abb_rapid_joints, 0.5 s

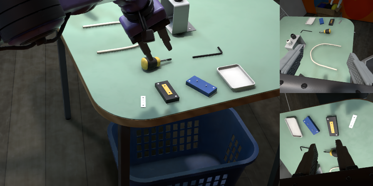R joints 127 23 54 95 90 60 132, 589 -57 150, 40 14 -91, -91 -8 -41, 40. L joints 133 99 66 101 -15 -91 129, 461 388 267, 38 -77 -51, -92 -26 -30, 94. Torso joints 720. Camera 304 -937 746, 21 76 -62, 97 -25 2
T_ROB_R: MoveAbsJ [126.7,22.7,53.6,94.8,89.7,59.6,131.7], vmax, fine, tool0;
T_ROB_R: g_MoveTo 39.7;
T_ROB_L: MoveAbsJ [132.7,99.1,66.2,101.4,-15.2,-91.1,128.8], vmax, fine, tool0;
T_ROB_L: g_MoveTo 94.0;
Set_torso [719.9];

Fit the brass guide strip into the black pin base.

Stop;
